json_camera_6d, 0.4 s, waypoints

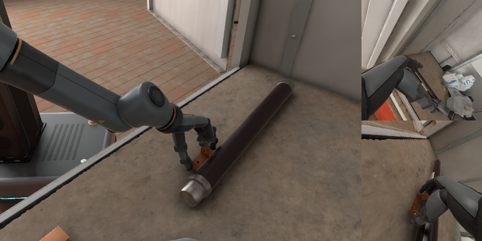R 45 82 710, 34 86 38, 60 -51 62, 69, tips 17 3 124, 27 88 124, 6 89 125, -13 40 66. L 9 -436 867, 11 78 -61, -94 -12 -32, 96, tips 17 13 122, 29 -106 124, 6 -107 125, -18 -107 121. Camera 520, 4 -79 -61
{"right": {"position": [0.045, 0.082, 0.710], "rotation": [-0.722, -0.018, 0.692, 0.604, -0.505, 0.617], "gripper": 0.069, "thumb": [0.017, 0.003, 0.124], "index": [0.027, 0.088, 0.124], "middle": [0.006, 0.089, 0.125], "ring": [-0.013, 0.040, 0.066]}, "left": {"position": [0.009, -0.436, 0.867], "rotation": [0.324, -0.611, -0.722, -0.940, -0.120, -0.320], "gripper": 0.096, "thumb": [0.017, 0.013, 0.122], "index": [0.029, -0.106, 0.124], "middle": [0.006, -0.107, 0.125], "ring": [-0.018, -0.107, 0.121]}}

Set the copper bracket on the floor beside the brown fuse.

{"right": {"position": [0.045, 0.081, 0.710], "rotation": [-0.722, -0.018, 0.692, 0.604, -0.505, 0.617], "gripper": 0.055, "thumb": [0.017, 0.010, 0.124], "index": [0.026, 0.079, 0.124], "middle": [0.006, 0.081, 0.125], "ring": [-0.013, 0.040, 0.067]}, "left": {"position": [0.009, -0.436, 0.867], "rotation": [0.324, -0.611, -0.722, -0.940, -0.119, -0.320], "gripper": 0.096, "thumb": [0.017, 0.013, 0.122], "index": [0.029, -0.106, 0.124], "middle": [0.006, -0.107, 0.125], "ring": [-0.018, -0.107, 0.121]}}
